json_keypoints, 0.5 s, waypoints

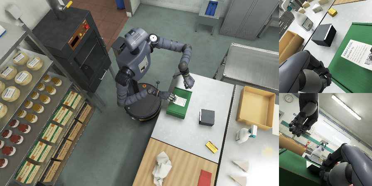R 475 -71 104, 80 19 -57, 58 1 81, 0, tips 15 40 124, 21 51 125, 5 53 124, -13 54 121, -28 51 109. L 520 51 161, -6 3 -100, -95 32 7, 0, tips 15 -41 124, 21 -51 125, 4 -49 125, -13 -51 122, -27 -53 110. Base. Camera 677 -675 1483, -32 32 -89, 83 55 -11
{"right": {"points": [379.0, -93.7, 173.3, 468.7, -70.9, 96.3, 480.4, -70.8, 112.5], "thumb": [15.0, 40.2, 123.7], "index": [20.5, 51.4, 124.7], "middle": [4.6, 53.3, 124.4], "ring": [-12.6, 54.3, 121.0], "little": [-28.3, 51.2, 109.3]}, "left": {"points": [527.7, 47.5, 280.7, 510.6, 53.7, 161.6, 529.5, 47.3, 160.3], "thumb": [14.7, -41.1, 123.7], "index": [20.6, -51.4, 125.5], "middle": [4.0, -49.3, 125.0], "ring": [-12.7, -51.0, 121.8], "little": [-27.5, -53.3, 109.6]}, "base": [0.0, 0.0, 0.000]}

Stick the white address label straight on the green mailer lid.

{"right": {"points": [379.6, -94.3, 174.4, 469.4, -71.6, 97.4, 481.0, -71.4, 113.6], "thumb": [14.8, 38.1, 123.8], "index": [20.6, 53.4, 124.7], "middle": [4.6, 55.3, 124.3], "ring": [-12.7, 55.3, 121.3], "little": [-27.9, 51.6, 109.2]}, "left": {"points": [537.7, -4.8, 262.4, 520.4, 1.4, 143.4, 539.3, -4.9, 142.0], "thumb": [15.9, -44.2, 122.7], "index": [21.1, -49.0, 124.5], "middle": [4.1, -48.6, 124.7], "ring": [-12.7, -50.9, 121.8], "little": [-27.5, -53.2, 109.6]}, "base": [0.1, 0.0, 0.000]}
